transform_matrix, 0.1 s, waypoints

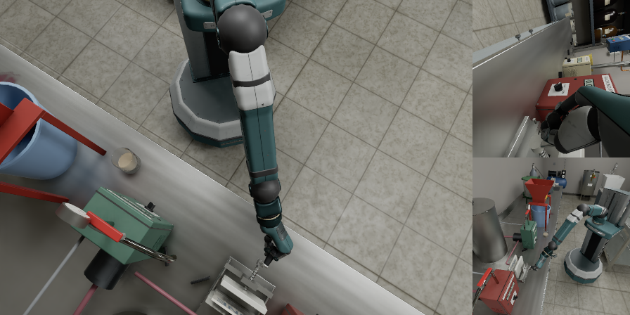R 821 -14 736, 39 -45 -81, 80 59 5, 0, tips 16 48 122, 22 60 126, 5 38 68. Camera 757 -93 1637, -25 6 -97, 22 98 0
matrix: -0.456 0.802 0.385 0.821 0.668 0.595 -0.447 -0.014 -0.588 0.053 -0.807 0.736; gripper: 0.000; thumb: 0.016 0.048 0.122; index: 0.022 0.060 0.126; middle: 0.005 0.038 0.068

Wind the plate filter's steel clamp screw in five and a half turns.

matrix: -0.455 0.803 0.385 0.792 0.672 0.594 -0.443 -0.044 -0.584 0.057 -0.809 0.721; thumb: 0.011 0.043 0.121; index: 0.021 0.053 0.124; middle: 0.005 0.037 0.069
